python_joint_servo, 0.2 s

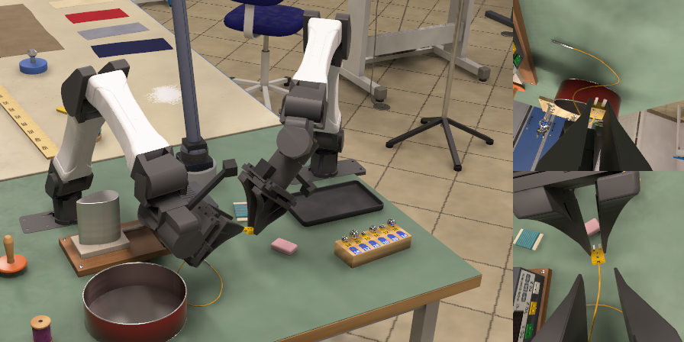R joints 13 29 87 70 41 88, 394 -64 130, -23 72 -65, 97 23 -9, 33. L joints 36 18 93 37 61 -29, 378 -12 102, 8 -66 -74, 96 25 -12, 15. Camera 1617 -569 956, -80 36 -48, 39 92 3
right.servo_j([0.219, 0.510, 1.519, 1.223, 0.710, 1.542])
right.gripper.move(0.033)
left.servo_j([0.628, 0.319, 1.630, 0.645, 1.058, -0.498])
left.gripper.move(0.015)

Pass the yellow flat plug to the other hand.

right.servo_j([0.236, 0.534, 1.540, 1.176, 0.690, 1.542])
left.gripper.move(0.005)
